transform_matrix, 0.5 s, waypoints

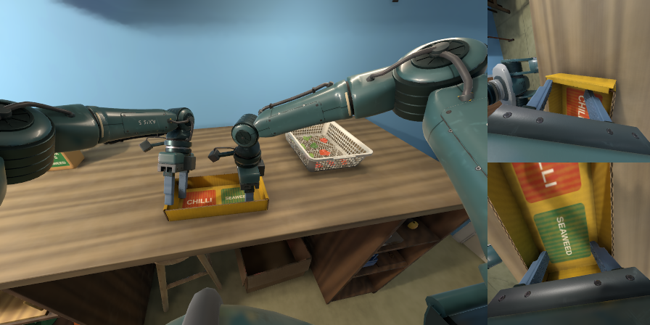R 473 -88 15, 0 1 -100, 100 -4 0, 79. L 472 107 41, -55 16 -82, 78 -26 -57, 61. Base. Head -10 38. Camera 110 -16 417, 78 -14 -61, -18 -98 0
right matrix: 0.039 0.999 0.002 0.473 0.999 -0.040 0.008 -0.088 0.008 0.002 -1.000 0.015; gripper: 0.079
left matrix: 0.311 0.779 -0.545 0.472 0.950 -0.265 0.163 0.107 -0.017 -0.569 -0.822 0.041; gripper: 0.061
base: 0.000 0.000 0.000
head: -0.176 0.662

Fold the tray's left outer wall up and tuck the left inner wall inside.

right matrix: 0.045 0.999 -0.005 0.473 0.999 -0.045 0.007 -0.089 0.007 -0.006 -1.000 0.007
left matrix: 0.305 0.762 -0.570 0.471 0.952 -0.250 0.176 0.112 -0.008 -0.597 -0.802 0.032; gripper: 0.059
